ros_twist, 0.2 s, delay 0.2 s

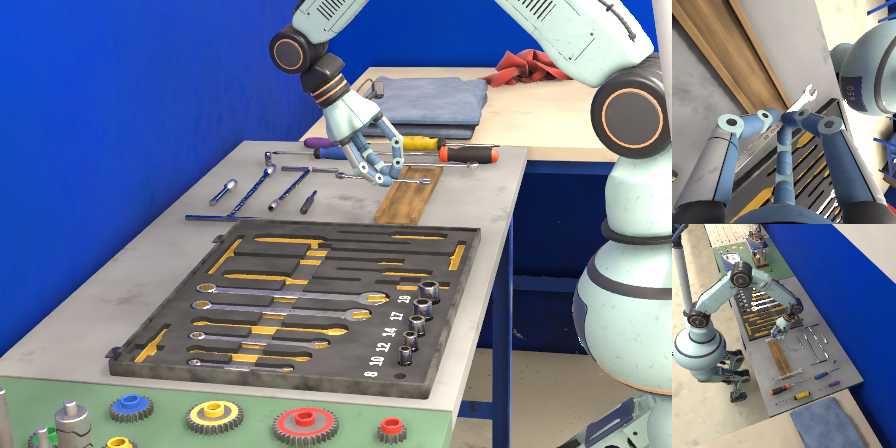R 349 -184 876, -54 -3 -84, -47 84 27, 6, tips 0 -13 146, 5 3 143, -12 7 146. Base. Camera 20 1507 1423, 23 -91 -34, -97 -23 -5

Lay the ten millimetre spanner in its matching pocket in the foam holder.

twist: {linear: {x: 0.039, y: 0.274, z: 0.002}, angular: {x: 0.00, y: -0.02, z: -0.02}}
gripper: {position: 0.000}
thumb: {thumb_x: 0.000, thumb_y: 0.007, thumb_z: 0.000}
index: {index_x: 0.000, index_y: 0.000, index_z: 0.000}
middle: {middle_x: 0.000, middle_y: 0.000, middle_z: 0.000}
cmd_vel: {linear: {x: 0.000, y: 0.000}, angular: {z: 0.00}}
